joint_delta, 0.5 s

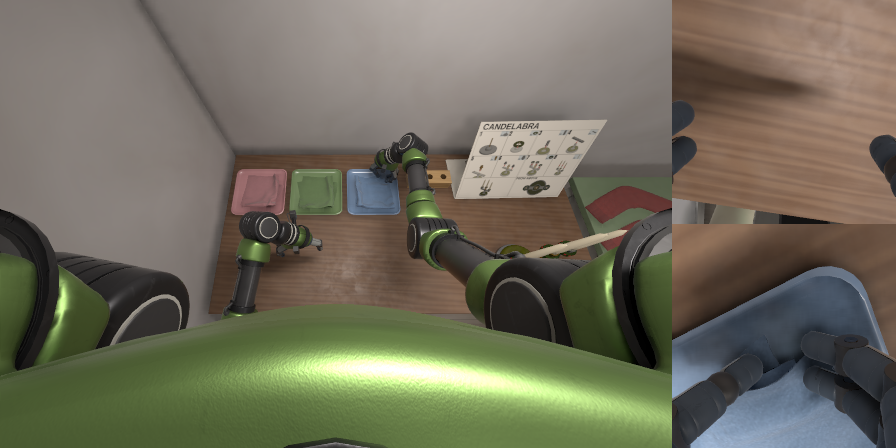R joints 3 24 58 37 -70 97, 638 -195 23, 5 -6 -100, -36 -93 4, 23, tips 0 -21 145, 12 19 147, -12 19 147. L joints -11 -25 129 37 -91 111, 299 113 127, 0 2 -100, 9 -100 -2, 105, tips 0 62 146, 12 -61 147, -12 -61 147. Torso joints 677. Base. Head 0 69. Camera 88 0 897, 36 0 -93, 0 -100 0

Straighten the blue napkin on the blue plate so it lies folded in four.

R500494509470521552486t500511498i500491498m500491498 L500500500500500501501t500500500i500500500m500500500 B500500500
